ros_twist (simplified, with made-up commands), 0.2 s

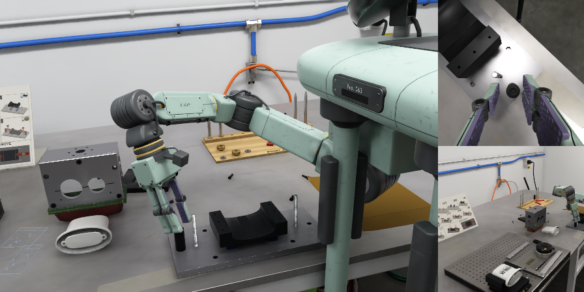R 251 427 89, -25 -23 -94, -70 72 1, 34. Base. Camera -477 496 516, 91 -21 -35, -25 -97 -6

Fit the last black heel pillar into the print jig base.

twist: {linear: {x: 0.135, y: -0.082, z: 0.129}, angular: {x: 0.01, y: 0.06, z: -0.74}}
gripper: {position: 0.034}
cmd_vel: {linear: {x: 0.000, y: 0.000}, angular: {z: 0.00}}
